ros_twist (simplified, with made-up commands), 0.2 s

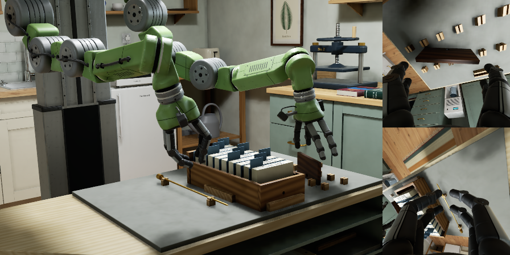R 688 -51 162, 0 35 -94, -39 -87 -32, 13, tips 18 -15 147, 18 14 146, -18 15 147, -18 -15 146. L 640 412 99, 10 19 -98, -93 37 -3, 126, tips 18 81 143, 18 -81 143, -18 -81 143, -18 81 143. Base. Camera 1612 -689 446, -81 56 -19, 57 82 -3

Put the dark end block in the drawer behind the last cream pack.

right_twist: {linear: {x: 0.000, y: 0.000, z: 0.000}, angular: {x: 0.00, y: 0.00, z: 0.00}}
right_gripper: {position: 0.013}
right_thumb: {thumb_x: 0.000, thumb_y: 0.000, thumb_z: 0.000}
right_index: {index_x: 0.000, index_y: 0.000, index_z: 0.000}
right_middle: {middle_x: 0.000, middle_y: 0.000, middle_z: 0.000}
right_ring: {ring_x: 0.000, ring_y: 0.000, ring_z: 0.000}
left_twist: {linear: {x: 0.001, y: 0.000, z: -0.037}, angular: {x: 0.00, y: 0.00, z: 0.00}}
left_gripper: {position: 0.126}
left_thumb: {thumb_x: 0.000, thumb_y: 0.000, thumb_z: 0.000}
left_index: {index_x: 0.000, index_y: 0.000, index_z: 0.000}
left_middle: {middle_x: 0.000, middle_y: 0.000, middle_z: 0.000}
left_ring: {ring_x: 0.000, ring_y: 0.000, ring_z: 0.000}
cmd_vel: {linear: {x: 0.000, y: 0.000}, angular: {z: 0.00}}
